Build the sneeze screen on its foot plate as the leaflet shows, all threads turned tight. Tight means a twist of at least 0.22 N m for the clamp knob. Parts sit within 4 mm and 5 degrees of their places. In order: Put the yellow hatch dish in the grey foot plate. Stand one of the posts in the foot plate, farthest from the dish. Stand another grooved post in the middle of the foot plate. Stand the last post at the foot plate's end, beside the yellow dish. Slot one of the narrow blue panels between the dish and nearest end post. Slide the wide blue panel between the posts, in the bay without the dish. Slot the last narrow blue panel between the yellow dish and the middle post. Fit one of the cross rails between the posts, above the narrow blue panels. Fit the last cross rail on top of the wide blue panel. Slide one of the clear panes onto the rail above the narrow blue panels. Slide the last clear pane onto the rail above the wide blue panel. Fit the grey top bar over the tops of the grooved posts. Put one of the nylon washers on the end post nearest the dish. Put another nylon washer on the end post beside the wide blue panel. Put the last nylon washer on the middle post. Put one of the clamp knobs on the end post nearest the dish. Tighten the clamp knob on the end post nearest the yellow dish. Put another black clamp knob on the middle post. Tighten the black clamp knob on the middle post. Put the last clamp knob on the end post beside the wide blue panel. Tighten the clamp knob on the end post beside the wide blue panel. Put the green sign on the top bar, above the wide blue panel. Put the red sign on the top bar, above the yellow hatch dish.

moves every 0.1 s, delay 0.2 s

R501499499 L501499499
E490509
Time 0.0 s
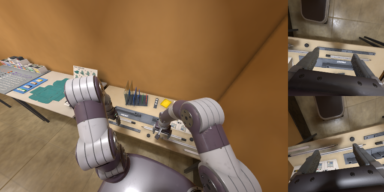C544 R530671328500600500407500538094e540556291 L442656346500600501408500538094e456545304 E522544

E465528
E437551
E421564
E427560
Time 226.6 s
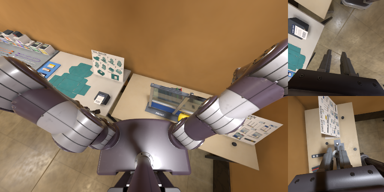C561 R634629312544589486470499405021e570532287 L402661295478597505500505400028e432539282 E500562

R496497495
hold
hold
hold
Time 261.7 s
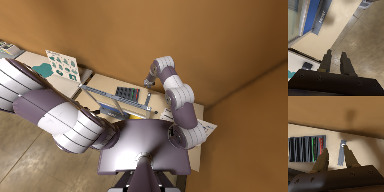C562 R509697389495592540600505501044e522583336 L402662294477597504500504400028e431539280 E500562

R501505499e500507500 L501506499e500506500
R501514499e500515500 L501513499e500514500
R501521499e500522500 L502520499e500521500
R501523499e500524500 L501524499e500525500
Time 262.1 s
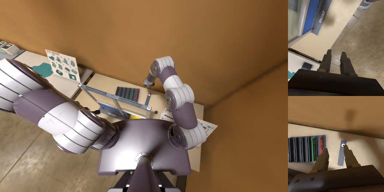C562 R509697389495592540600505501044e522582336 L402662294478597504500504400028e432539280 E500562

R501522499e500523500 L501523499e500524500
R501518499e500519500 L501518498e500519500
R501511499e501513499 L501510498e501512499
Re500506499
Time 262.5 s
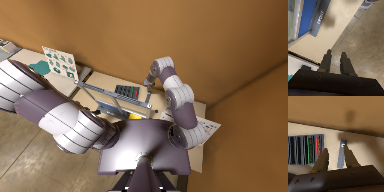C562 R509698389495592540600505501044e522583336 L402663294478597504500504400028e431539280 E500562

R501499499 L501500499
hold
hold
hold
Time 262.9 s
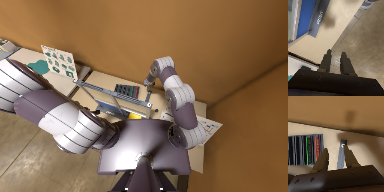C562 R509697389495592540600505502044e522583335 L402662294478597504500504400028e432540279 E500562

R502508498501503499500
R504517496501507499500
R506526494502510498500
R507532493503512497500
R507534493504513497500
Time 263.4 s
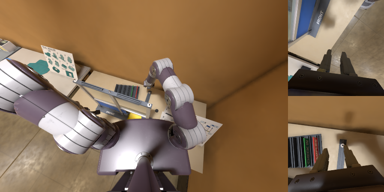C562 R509701388498591540600504496044e521587336 L402662294478597504500504400028e432540279 E500562

R508532492504513498500
R507527492503511498500
R506520494502508498500
R503510496502505499500
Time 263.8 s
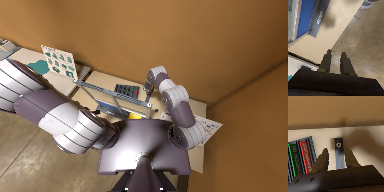C562 R512716386509589544597501478044e517600336 L402662294478597504500504400028e432540279 E500562

R501503498
hold
hold
R502506503
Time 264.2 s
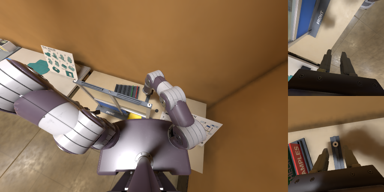C562 R514722384514588545595500470044e515606335 L402662294478597504500504400028e432540279 E500562

R503514507
R504520509500499501500
R504523511
R504522511
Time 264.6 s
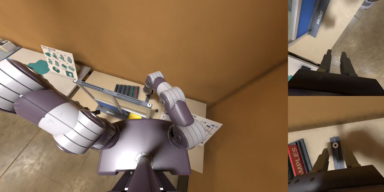C562 R514725386514588545595500470044e516610336 L402662294478597504500504400028e432540280 E500562

R504519509500500500500
R503513507
R501508504
R501503502
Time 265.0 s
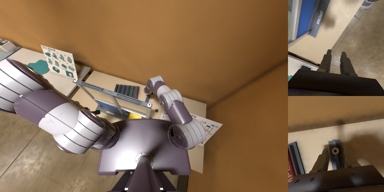C562 R516735390514589544596500470044e518621337 L402662294478597504500504400028e432540279 E500562

hold
hold
R500500499500500500460
R500500499500500500460
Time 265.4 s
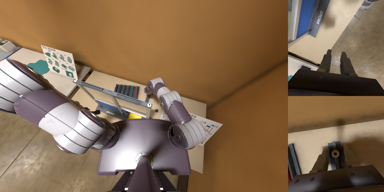C562 R516737392514588545596500471044e519624337 L402662294478597504500504400028e432540279 E500562

R501499499500500500461
R501499500
hold
hold
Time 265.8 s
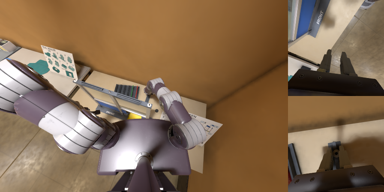C562 R516737392514589544596500471021e519624337 L402662294478597504500504400028e432540279 E500562

hold
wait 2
R501490499
R500479498
R495469496500497500500
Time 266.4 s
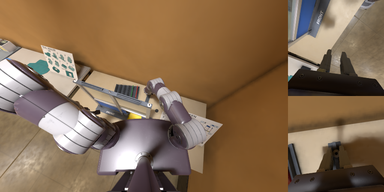C562 R516737392514589544596500471021e519624337 L402662294478597504500504400028e432540279 E500562

R490462493499494500500
R482457489498490501500
R476455485497486501500
R474454483497484501500
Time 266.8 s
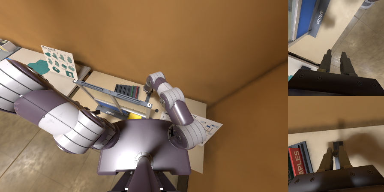C562 R512723390510589545597500477021e518611337 L402662294478597504500504400028e432540279 E500562

R473454481497483501500
R474454479498483501500
R474454478498483502500
R474454478498483502500
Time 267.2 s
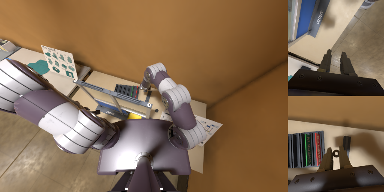C562 R501703383499590543600501501021e515591333 L402662294478597504500504400028e432540280 E500562

R474454477499483502500
R475454476499483503500
R476454476499483503500
R476454476499482503500
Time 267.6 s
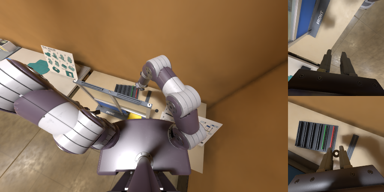C562 R489683374486590541597504526021e514572323 L402662294478597504500504400028e432540280 E500562

R476453475500482502500
R477454474500482502500
R477453474500481502500e511473471
R478454474501481502500
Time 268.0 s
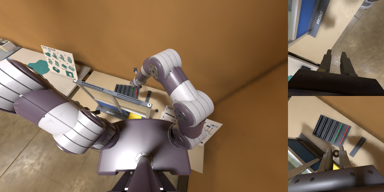C562 R478663364473589535586507550021e516557311 L402662294478597504500504400028e431540280 E500562

R479453473502481502500
R479453473502482502500
R479453473501482501500
R479454473501483500500
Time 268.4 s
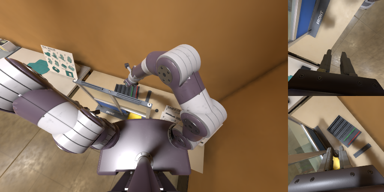C562 R468642353461588529569507572021e521545298 L402662294478597504500504400028e432539280 E500562

R478456472502484499500
R477462468502484499500
R477470465502485498500
R480481468502488498500
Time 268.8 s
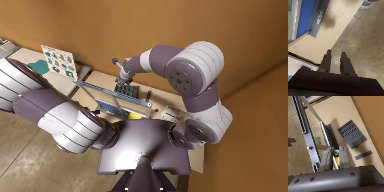C562 R460625343456587522552504585021e525536288 L402662294478597504500504400028e432539280 E500562

R484490473501491498500
R491495483500495499500
hold
hold
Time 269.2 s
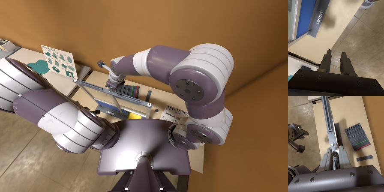C562 R451616329456588517535500594021e525534282 L402662294478597504500504400028e432539280 E500562

hold
hold
R495502501
R489505502
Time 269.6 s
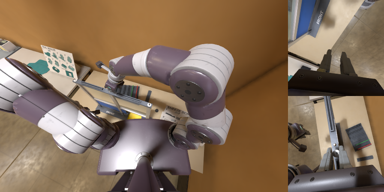C562 R450616328456588516535500594021e525533281 L402662294478597504500504400028e432539280 E500562

R486508502
R487509502501499501500
R491508501
R496506500
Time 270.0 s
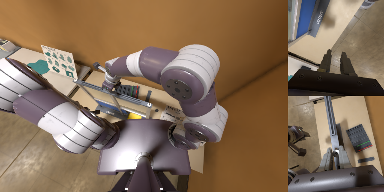C562 R446618329456588516535500594021e521535284 L402662294478597504500504400028e432539280 E500562

R500503500
hold
hold
hold
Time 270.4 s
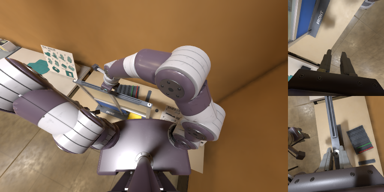C562 R443621329455588516534500594021e519537285 L402662294478597504500504400028e432539280 E500562

R501502500500501500500
R501504500
R502506499
R502508499
R502507500
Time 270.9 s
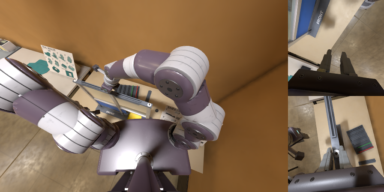C562 R443623329455588517535500594021e518537285 L402662294478597504500504400028e432539280 E500562

R501505500
hold
hold
hold
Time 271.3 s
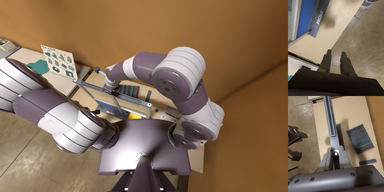C562 R443625329455588517535500594021e517538286 L402662294478597504500504400028e432539280 E500562

R502500500500500500517
hold
hold
hold
R501494499
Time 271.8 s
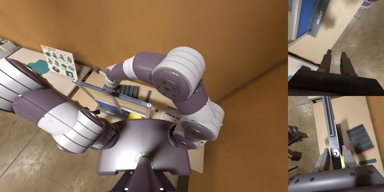C562 R443626329456588517535500594038e517538286 L402662294478597504500504400028e432539280 E500562

R501485499
R502477501
R505473505500499499500
R512477512501497497528
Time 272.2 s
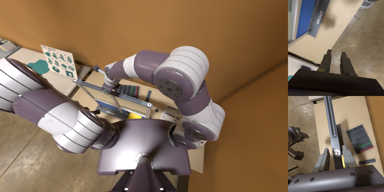C562 R443622329455588517535500594038e518537285 L402662294478597504500504400028e432539280 E500562

R521488520501494495500
R528502526502491493500
R534516528502488491500
R537529525501486490500
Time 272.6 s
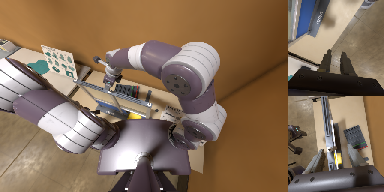C562 R450614336459590515528497596066e522535286 L402662294478597504500505400028e432539280 E500562

R536537518501486490500
R533543510501486490500
R531547505501485490500
R530549501500485490500
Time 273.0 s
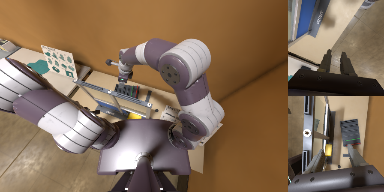C562 R465628345470595509507492599066e522538293 L402662294478597504500504400028e432539280 E500562

R529548498500485491500
R528547497500485491500
R528548496500485491500
R528549496500485492500
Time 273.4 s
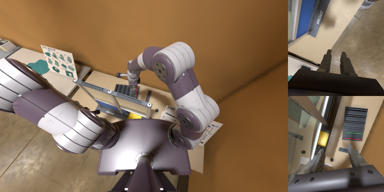C562 R476647346481598504486493599066e519545302 L402662294478597504500504400028e432539280 E500562

R528546496500486492500
R529546496500486492500
R530546497500485492500
R530546498500485493500
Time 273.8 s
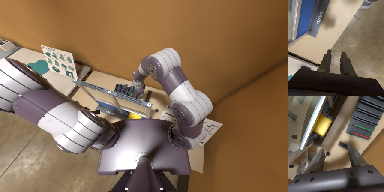C562 R489671345495600500460498592066e515555310 L402662294478597504500504400028e432539280 E500562

R530545499499486494500
R530546498499485494500
R530546498499484495500
R530545497499485496500
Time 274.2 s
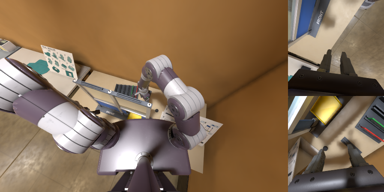C562 R502692344506600498441505580066e513569319 L402662294478597504500504400028e432539280 E500562

R530545496499485497500
R529545495499485498500
R528544494499485500500
R526540494499487501500
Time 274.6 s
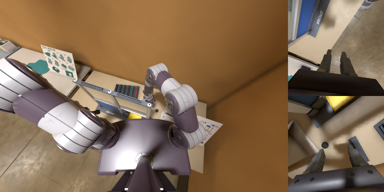C562 R515712343512599497424511564066e515586327 L402662294478597504500504400028e432539280 E500562

R520530495500490501500
R513520496500493501500
hold
R501500500
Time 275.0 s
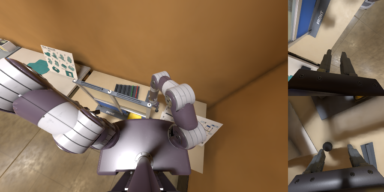C562 R524728340511599497413511549066e522602330 L402662294478597504500504400028e431539279 E500562

hold
hold
hold
L501498499
R501496499e500496500 L501495499e500496500
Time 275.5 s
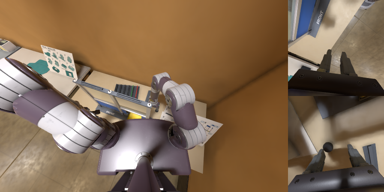C562 R525729340511599497413511547066e523604330 L402662294478597504500504400028e432539280 E500562

R501489499e500490500 L501489499e499490500
R500482500e500482500 L501482499e499483500
R500476500e500477500 L501476499e500477500
R501473499e500474500 L501473499e500474500
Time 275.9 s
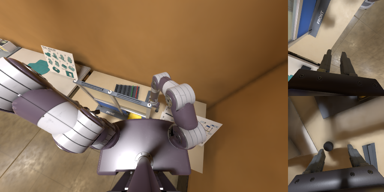C562 R525729340511599497413511548066e523604330 L402661294478597504500504400028e432539280 E500562

R501475498e501476500 L501474499e500475500
R501477499e500478500 L501476499e500477500
R501477500e500478500 L501477499e500478500
R500477500e500478500 L501477499e499478500
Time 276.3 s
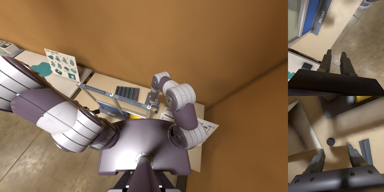C562 R525728340511599497413511547066e523603330 L402660294478597504500504400028e432538280 E500562

R500477500e500477500 L501477499e499477500
R501478499e500479500 L501478498e499479500
R501481499e500481500 L500480499e500481500
R501486499e499485501 L500485499e499486501
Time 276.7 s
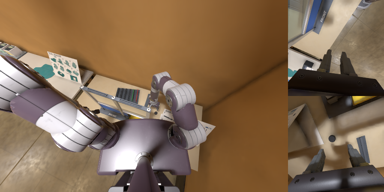C562 R525728340511599497413511548066e523602330 L402660294478597504500504400028e432538280 E500562

R501493499e499493501 L501493499e499493501
Le501499500
Re500499500 Le501500500
hold
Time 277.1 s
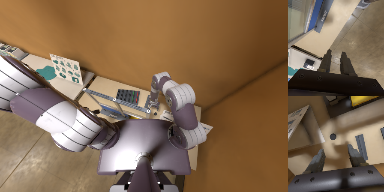C562 R525729340511599498413511548066e523603330 L402661294478597504500504400028e431538280 E500562

hold
R504510497500498501500
R508522495500495502500
R512531494500493503500
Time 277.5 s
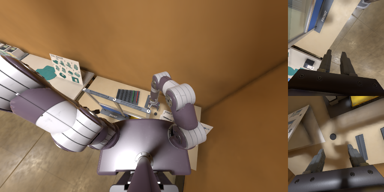C562 R525728340511599497413511548066e523603330 L402660294478597504500504400028e431538280 E500562

R514535494500493504500
R512532494500493504500
R510524495501494503500
R505513497
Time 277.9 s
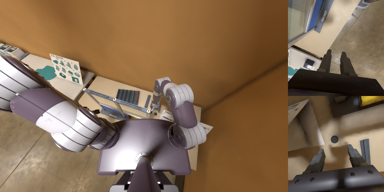C562 R529739338508600497409508541066e528615330 L402660294478597504500504400028e431538280 E500562

R502503498
hold
R500499500
R500501500
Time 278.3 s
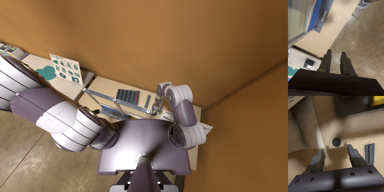C562 R532748336505600498406505534066e532622328 L402660294478597504500504400028e431538280 E500562

R500507500
R499515500
R499523498
R499527499
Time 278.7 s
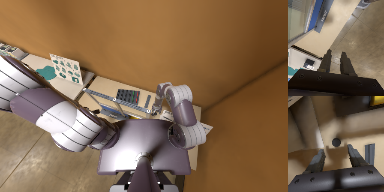C562 R532750337505600499406505534066e532623328 L402660294478597504500504400028e431538280 E500562

R500525499
R501521499501500501500
R501515499
R501510500
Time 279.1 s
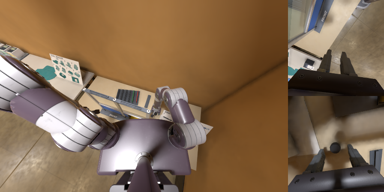C562 R531761336505600498406505535066e531635328 L402660294478597504500504400028e431538280 E500562

hold
hold
hold
R501500499500500500460
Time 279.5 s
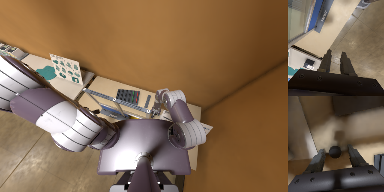C562 R532766336504600499406504534066e532640327 L402660294478597504500504400028e431538280 E500562

R501500500500500500460
R500500500500500500460
R500500499500500500490
R501499499500500500490
